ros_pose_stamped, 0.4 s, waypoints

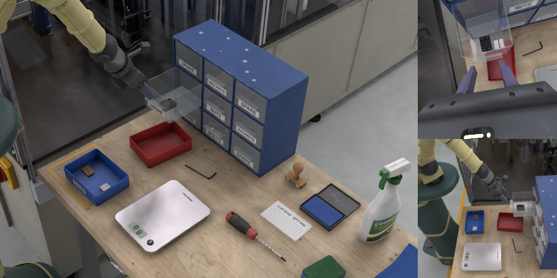R 517 -166 214, 51 -1 -86, -1 -100 0, 48. Camera -217 -1217 1197, 51 53 -68, 74 -67 3
pose: {position: {x: 0.5167, y: -0.1664, z: 0.2143}, orientation: {x: 0.964, y: -0.004, z: 0.265, w: 0.004}}
gripper: {position: 0.0478}

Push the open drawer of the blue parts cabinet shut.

pose: {position: {x: 0.5340, y: -0.1661, z: 0.1822}, orientation: {x: 0.963, y: -0.004, z: 0.270, w: 0.001}}
